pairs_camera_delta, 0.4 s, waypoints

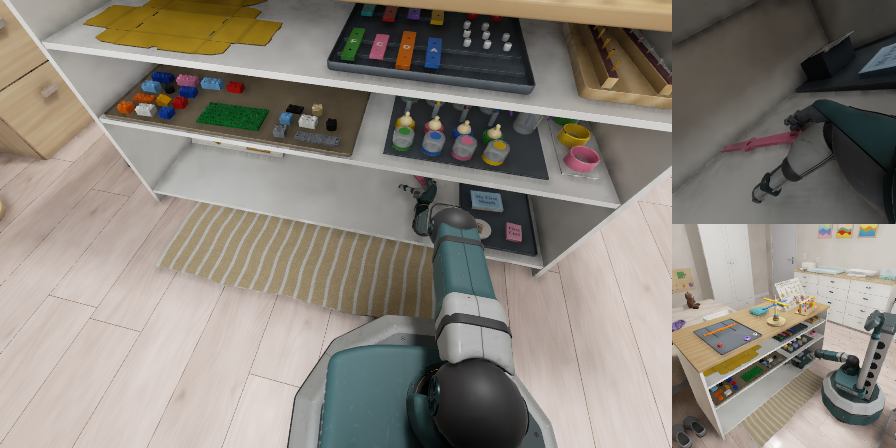R 304 -163 1163, -43 -56 70, 90 -35 27, 96, tips 15 -12 123, 21 106 124, 4 106 125. Base. Head 5 55. Camera 953, 0 -57 -82

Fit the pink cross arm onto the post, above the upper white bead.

position x=+3 y=-16 z=-20 rotation rx=-0.1 ry=+0.1 rz=+0.1 thumb thumb_x=+0 thumb_y=+0 thumb_z=+0 index index_x=+0 index_y=+0 index_z=-1 | base forward=+0 left=+0 turn_left=+0.0
